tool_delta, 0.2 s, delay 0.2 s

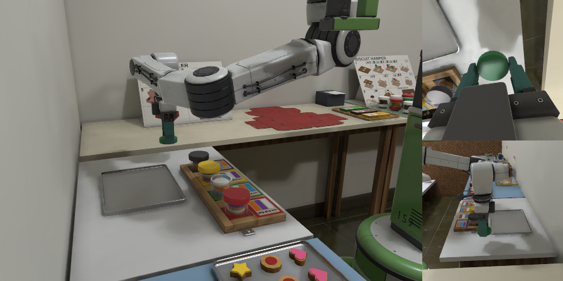R -139 299 1003, 0 100 0, -24 0 97, 58. Base. Camera 372, 0 30 96, 100 1 0

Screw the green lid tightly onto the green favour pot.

R482430482500501445498 B500500500
